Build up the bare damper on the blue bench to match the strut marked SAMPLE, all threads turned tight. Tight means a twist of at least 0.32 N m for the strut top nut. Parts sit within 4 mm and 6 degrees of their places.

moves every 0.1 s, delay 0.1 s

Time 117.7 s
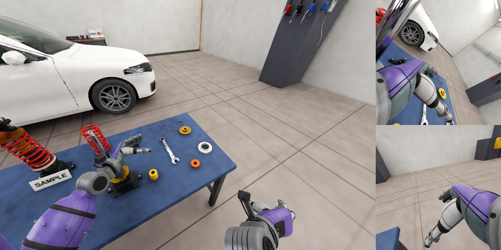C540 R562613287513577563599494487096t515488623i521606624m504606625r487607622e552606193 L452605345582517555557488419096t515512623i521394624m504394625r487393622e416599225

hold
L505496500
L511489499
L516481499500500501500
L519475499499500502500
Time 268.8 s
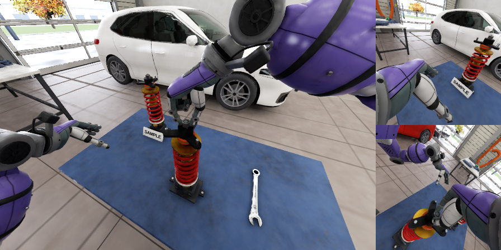C540 R500548312501600500407501536006t515531624i516561625m506544567r490541559e589519278 L425577328549577541565499424096t515512623i521395624m504394626r488393622e403591235

R499500500500555500500m500500497r500501498
R499500500501555500500e488467499
R499500500501556500500t503519494m500501497r500501499
R499500500501558500500
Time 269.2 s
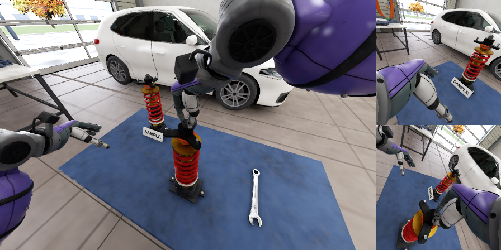C540 R500548312500600499463501593006t514531624i516561625m506544564r490542557e585506278 L425577329549577541565499424096t515512623i521395624m504394626r488393622e403591235

R499500500500560500500e452472511
R499500500500559499500e446473509
R499500500500557498500t504514496i502488496e446471503
R499499500501538498500t501505499i500496499
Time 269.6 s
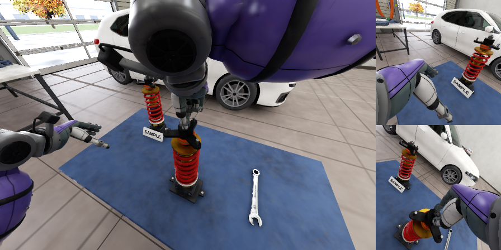C540 R501548312499600499546501589006t513531624i516561625m506545563r490543556e564495281 L425577329549577541565499424096t515512623i521395624m504394626r488393622e403591235

R499499500501517499500t500499500i500501500
R500500501t500498500i500501500
Rt501498500i500501500
Rt501498500i500502500
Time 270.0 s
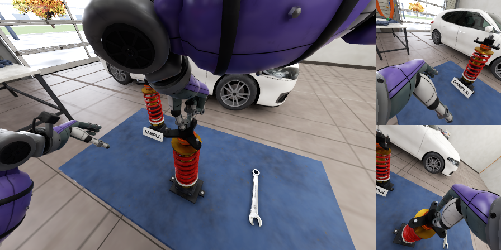C540 R500548312499600500559500581010t512529625i516563626m506545563r490543556e560493281 L425577328549577541565499424096t515512623i521395624m504394626r488393622e403591235

R500500500500496499500t501495500i499505500m500500502r500499501
R500500500499475499500t501496500r500499505e520501496
R500500500499453500500t501498500m500498507r500499505
R501500500500442501500m500499508r500499506e553518491
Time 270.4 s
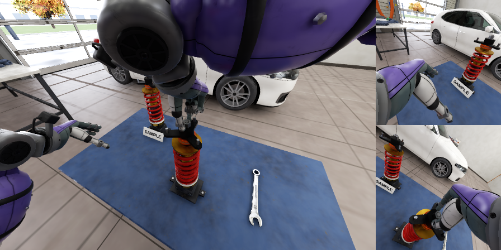C540 R500548312500600499528501596016t514525625i515567626m506544566r490541560e569495280 L425577329549577541565499424096t515512623i521395624m504394626r488393622e404591235

R501500500500439501500t501500500m500500505r500499505
R500500499500442500500t501500500m500501504r500499504
R500500500500444500500e536530492
R500500500500445501500
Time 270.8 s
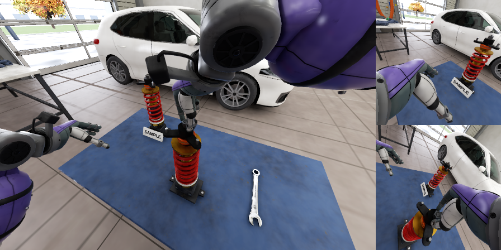C540 R500548312501600499445501584016t515525624i515568626m507544572r490540565e587506276 L425577328549577541565499424096t515512623i521395624m504394626r488393622e404591235

R500499501500446502500m500500502
R500500501500445501500e500540510
R500500501500444501500
R500501500499443500500
